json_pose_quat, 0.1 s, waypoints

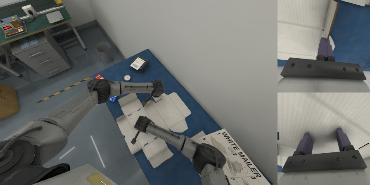R 313 60 15, 0 0 -100, -15 99 0, 64. L 534 79 67, 0 0 -100, 52 85 0, 0. Base. Camera 214 29 820, 37 21 -90, 48 -88 0
{"right": {"position": [0.313, 0.060, 0.015], "rotation": [0.000, 0.076, -0.997, 0.000], "gripper": 0.064}, "left": {"position": [0.534, 0.079, 0.067], "rotation": [0.001, -0.269, -0.963, 0.001], "gripper": 0.000}, "base": [0.000, 0.000, 0.000]}

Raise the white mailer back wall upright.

{"right": {"position": [0.313, 0.061, 0.009], "rotation": [0.002, 0.071, -0.997, -0.001]}, "left": {"position": [0.522, 0.088, 0.072]}}
